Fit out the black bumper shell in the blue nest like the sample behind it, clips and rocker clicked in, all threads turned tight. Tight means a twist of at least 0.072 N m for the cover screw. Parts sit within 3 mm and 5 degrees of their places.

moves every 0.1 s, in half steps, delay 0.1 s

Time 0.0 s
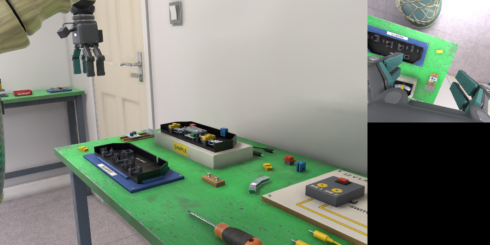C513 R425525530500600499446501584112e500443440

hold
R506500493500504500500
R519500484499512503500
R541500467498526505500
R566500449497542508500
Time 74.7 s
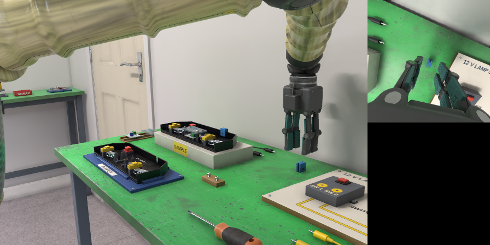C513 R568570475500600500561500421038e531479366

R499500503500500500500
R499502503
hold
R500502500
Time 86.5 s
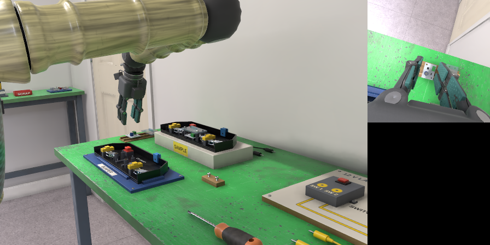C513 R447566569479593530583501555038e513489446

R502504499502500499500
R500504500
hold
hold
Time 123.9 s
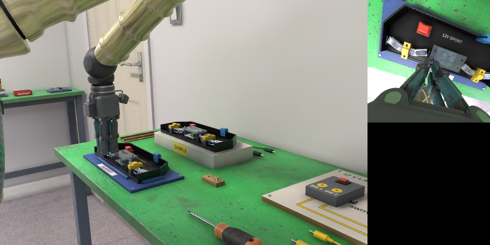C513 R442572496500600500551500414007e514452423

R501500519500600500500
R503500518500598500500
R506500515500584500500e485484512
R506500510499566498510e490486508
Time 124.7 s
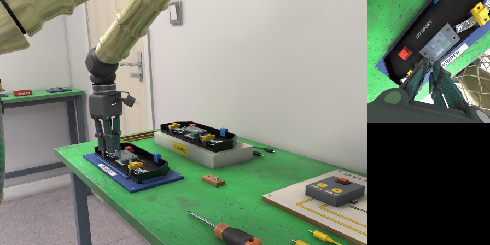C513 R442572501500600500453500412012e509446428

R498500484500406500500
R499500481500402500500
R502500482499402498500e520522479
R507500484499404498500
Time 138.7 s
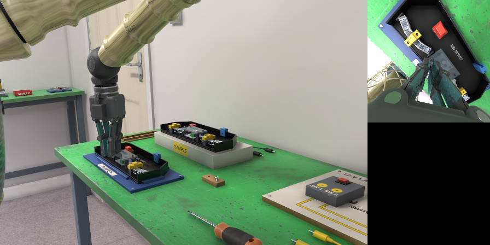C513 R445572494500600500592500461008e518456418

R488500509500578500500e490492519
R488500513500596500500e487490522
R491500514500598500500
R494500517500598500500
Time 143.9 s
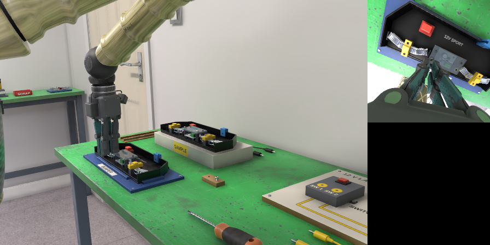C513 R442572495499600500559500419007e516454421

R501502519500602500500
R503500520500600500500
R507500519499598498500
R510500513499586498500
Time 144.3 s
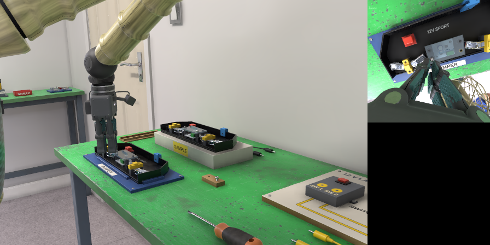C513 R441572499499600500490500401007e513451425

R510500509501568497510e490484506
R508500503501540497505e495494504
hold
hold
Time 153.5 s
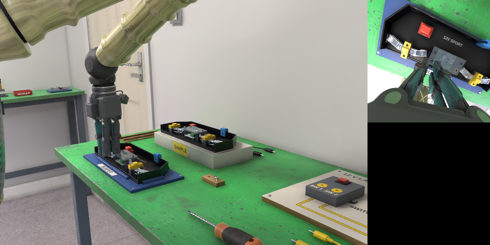C513 R444573495500600500571500429013e516455421

R509500495500436500487
R508502499500464500500
R506502504502494499500
R498500507500538500500
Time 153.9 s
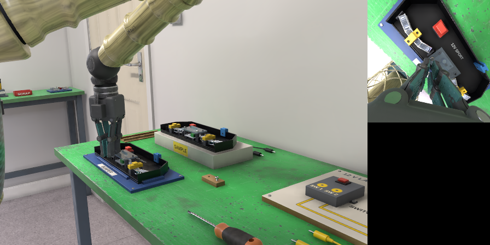C513 R445573493499600500592501461007e518457418

R492500512500578500500e488490520
R491502516499598498500e488488524
R494502517500602500500
R499502520500600500500
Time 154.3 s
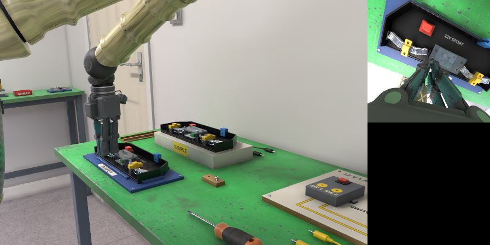C513 R442572495500600500559500419007e517455421

R503502518500600500500
R505500519499602498500
R509500518499600498500e483480517
R512500515499586498500e487484511
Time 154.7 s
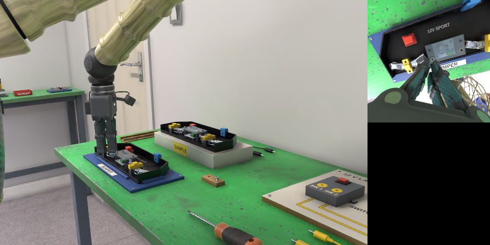C513 R441572500499600500490500400006e513452425

R512500508499568498510e488486509
R511500502500540496506e491488505
R507502497500510496500
R498500494499464498500
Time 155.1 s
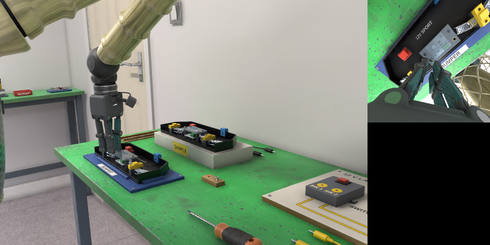C513 R443573501500600500453500412013e512450427

R493500488499424498500
R495500482500406500500
R499500481500404500500
R504500481500402500500
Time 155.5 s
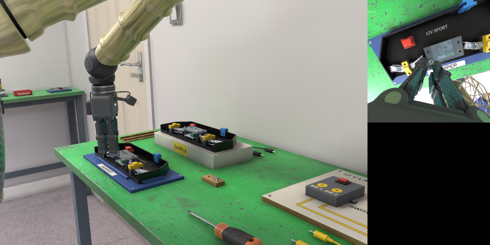C513 R442573498500600500506500400013e513451425

R505500485500402500500e517520478
R508500486500402500500e517520478
R512500487502406499500e515518477
R511502489502418499500e512512480
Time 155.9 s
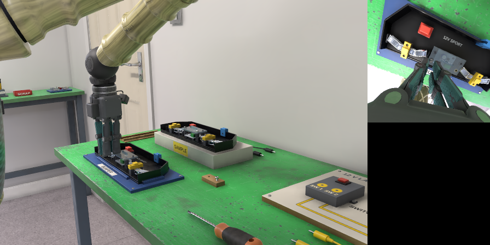C513 R444573495500600500571500429013e517455421

R509502495499436498487e508510488
R509500501499464498500
R504500505500494500500
R497500508500538500500
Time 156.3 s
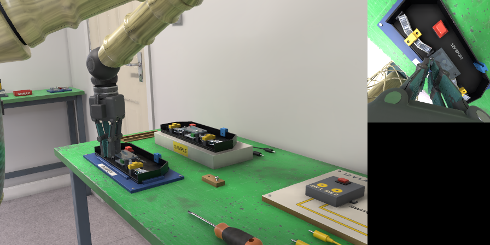C513 R445573493500600500592500461007e519457418

R490500513500578500500
R489500517500596500500
R492500518500600500500e487486522
R496500519502602499500e486488520
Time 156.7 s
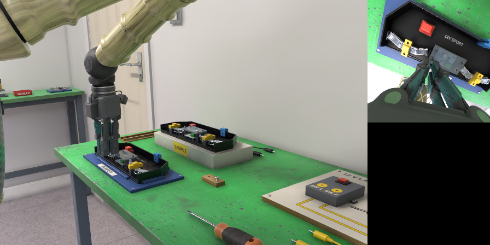C513 R442572495499600499559500419007e516455421

R501502519502602499500
R505502519500602500500
R507502519499598498500
R510502513499586498500
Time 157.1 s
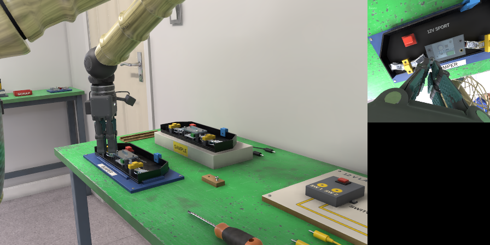C513 R441572500499600500490500401007e514452425

R512500508499568498510
R510500503499540498505
R506500498501510497500e500500500
R498500494501464497500
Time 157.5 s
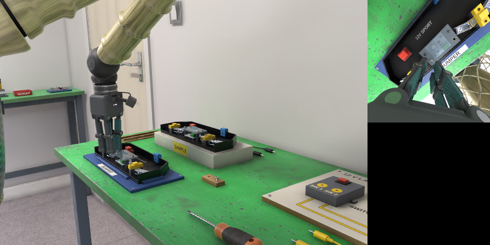C513 R443572501499600500452500412013e511449427

R495500487499424498500
R495500482500406500500
R499502481500402500500
R502502482500402500500
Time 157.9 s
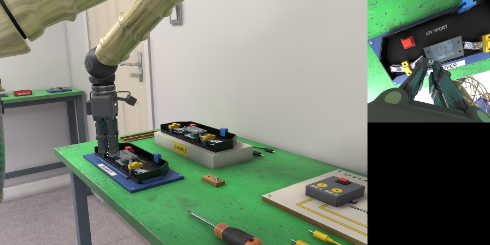C513 R442573498500600500506500400012e513452425

R505500485500402500500e516520481
R508500486500402500500e517520478
R512500487500406500500e515518477
R511500489501418497500e514514480
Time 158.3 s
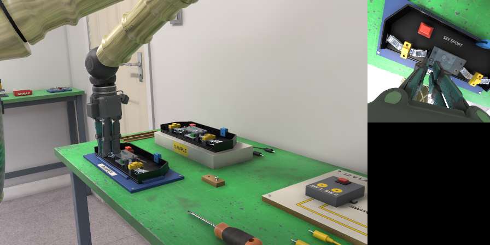C513 R444573495499600500571500429012e517455421

R508500493502436499487e508510486
R509500501500464500500e502504495
R504500505500494500500
R497500510500538500500
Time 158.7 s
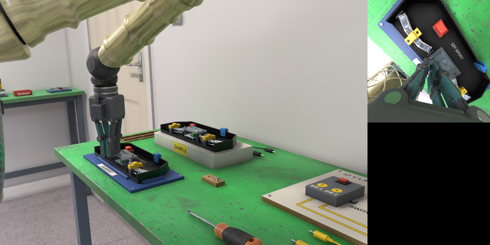C513 R445573493499600500592500461007e519458418

R492500514500578500500
R492500518499598498500
R496502523501602497500e485486523
R500504523502600499500
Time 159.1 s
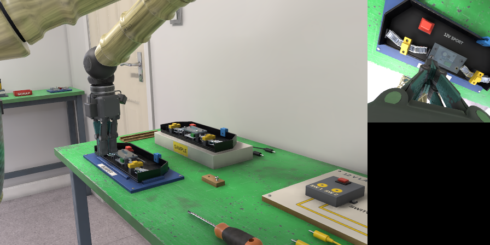C513 R442572495499600499558500419000e516455421

R505502524502600499500
R509502524501602497500
R514504525499600498500
R516504519499584498500e491488510
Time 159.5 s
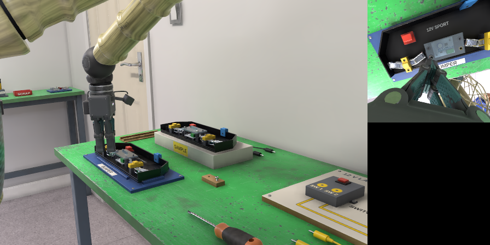C513 R440572499499600499490499401000e513452425

R516504509501548497500
hold
R515504499
R502500499500500500500
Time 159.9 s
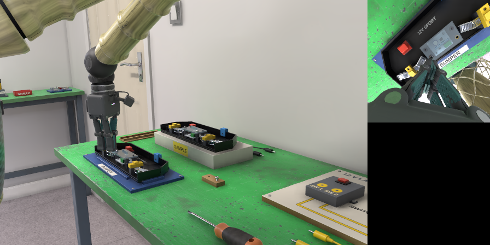C513 R441572501498600500462499408000e512451427

hold
hold
hold
hold
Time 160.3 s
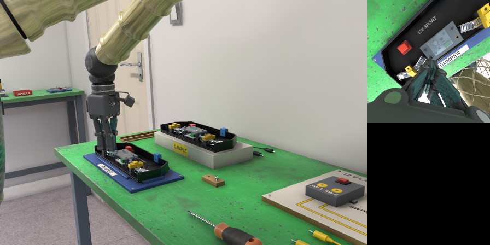C513 R440572501498600500463499407000e512451426

R501500502499502496500
R498502501500502494516
hold
hold
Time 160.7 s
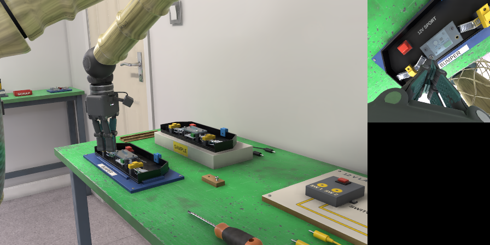C513 R440572501500600500462500407002e511450428

hold
hold
hold
hold
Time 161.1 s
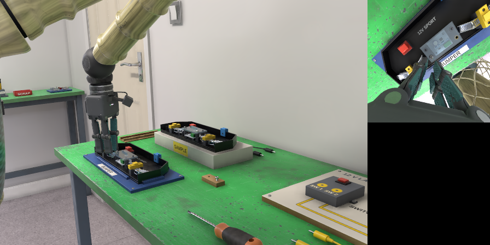C513 R440572501500600500462500408016e511450428

hold
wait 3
R503500492500460500500
R509502484499420498497
R512502482499406498497
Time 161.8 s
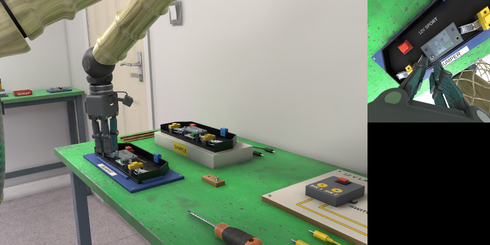C513 R441572501500600500472500404016e511450428

R513502484498408501500
R510500487498420501500e519520478
R505500492500438500500e513516484
R502500495500464500500
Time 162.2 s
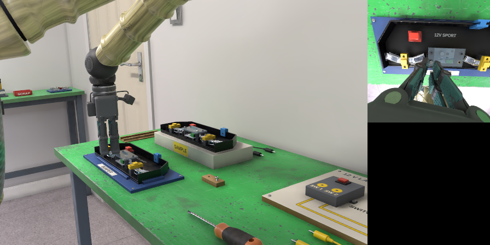C513 R443573497500600499537499407013e515454423

hold
hold
hold
hold
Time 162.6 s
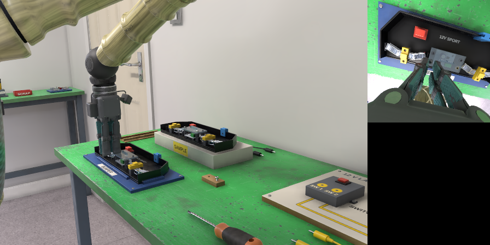C513 R443573496500600500552499414013e516455422

hold
hold
hold
R498500501500500500487
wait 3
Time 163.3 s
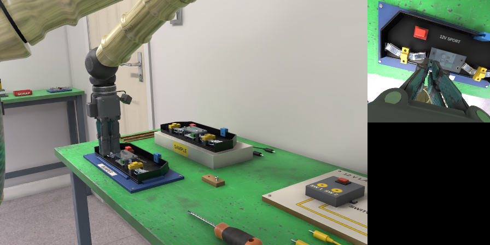C513 R443573496500600500551499414007e516455422

R501500502500508500500
R498500507500540500500
R496502512500576500500
R498502516502596499500e488486518
